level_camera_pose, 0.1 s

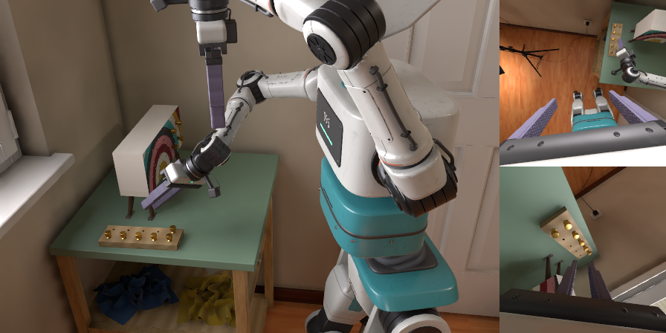R -298 742 1113, -74 66 9, -53 -49 -69, 28. L -76 355 859, 0 100 0, -11 0 99, 128. Base. Camera 1630, -2 49 87, 100 4 0
R425686528426566509447451431028 L481589465500600500489500599128 B500500500

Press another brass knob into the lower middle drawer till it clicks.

R416690524432573506459469414028
